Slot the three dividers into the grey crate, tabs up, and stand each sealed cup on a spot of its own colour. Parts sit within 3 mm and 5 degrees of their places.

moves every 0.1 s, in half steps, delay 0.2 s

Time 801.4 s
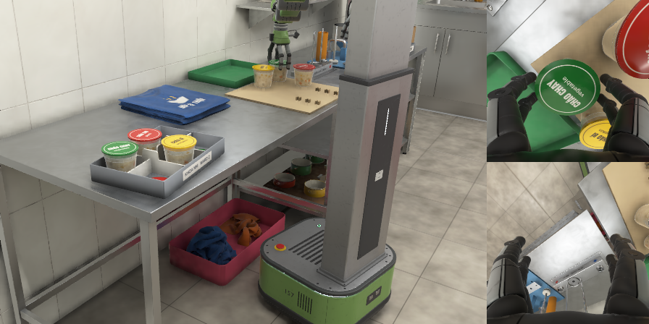C524 R631599835500600500407500464126t518426647i518574647m482574647r482426647e618564763 L542630821500600500536500407098t519557647i518443647m482443647r482557647e543560743

hold
hold
Lt500497500i500502500m500503500r500498500
Lt500491500i500508500m500508500r500492500
Lt500488500i500511500m500512500r500488500
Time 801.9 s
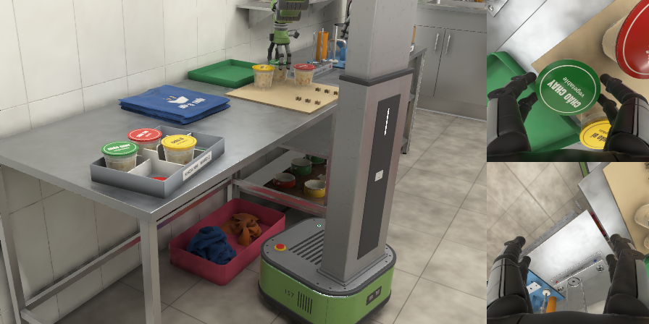C524 R631599835500600500407500464126t518426647i518574647m482574647r482426647e618564763 L542630821500600500536500407098t519557647i518443647m482443647r482557647e543560744

Li500512500m500512500r500488500
Lt500495500i500505500m500505500r500495500
L500498496t500507500i500501500m500501500
Lt500499500i500511499m500511499r500490499
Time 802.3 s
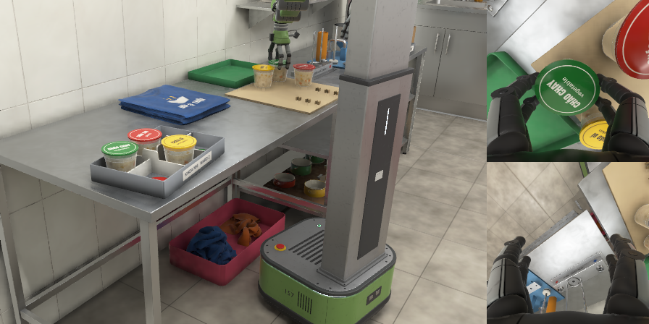C524 R631599834500600500407500464126t518426647i518574647m482574647r482426647e618564763 L543630821500600500536500407078t519547647i518453647m482454647r482546647e543560744

Lt500489500i500522498m500522498r500479498
L500494496t500482498i500530495m500530495r500471495
L500476496t500484499i500528496
L500452496r500471495
L498422496
L492402490
